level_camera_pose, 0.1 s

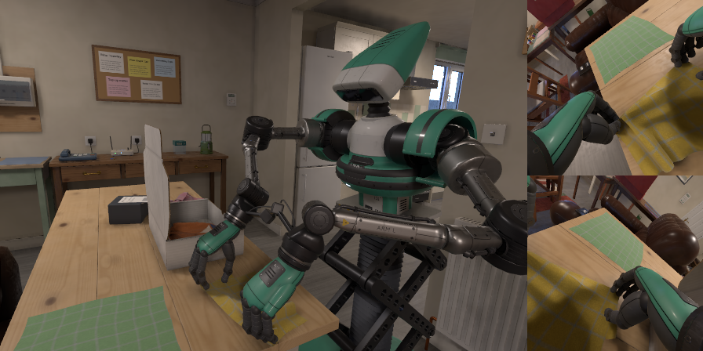R -101 383 614, 0 100 -3, -86 -1 -51, 32, tips 15 23 124, 21 70 125, 4 70 126, -13 71 122, -28 72 109. L 15 371 460, 10 98 19, 87 -17 46, 0, tips 16 -48 121, 16 -60 126, 3 -55 124, -12 -51 121, -28 -53 109. Base. Camera 1205, 1 21 98, 100 -3 0
R475596403500600497414499449032t500500500i500500500m500500500r500500500l500500500 L504593365510598519587483546000t500500500i500500500m500500500r500500500l500500500 B500500500

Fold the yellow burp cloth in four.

R475596403500600497414499449031t500499500 Lt504476486i503523491m501509495
